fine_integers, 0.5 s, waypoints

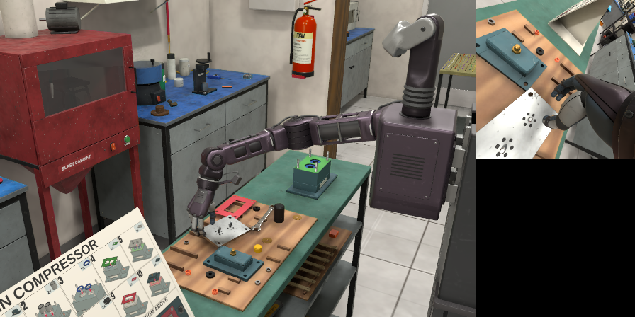R 561 58 61, -3 -23 -97, 14 96 -23, 38, tips 12 14 104, 20 64 105, 6 65 105, -8 34 55, -18 33 50. Base. Camera -14 1079 775, 39 -83 -39, -91 -42 0
56133,5806,6146,-2174,-31038,3588,3808,1211,1393,10401,1960,6434,10497,556,6489,10509,-829,3403,5523,-1817,3323,4951,0,0,0

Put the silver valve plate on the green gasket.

52086,1014,6530,-2983,-31270,522,4452,1217,1064,10400,1959,6794,10496,553,6841,10505,-829,3405,5470,-1783,3327,4904,-1,-9,0
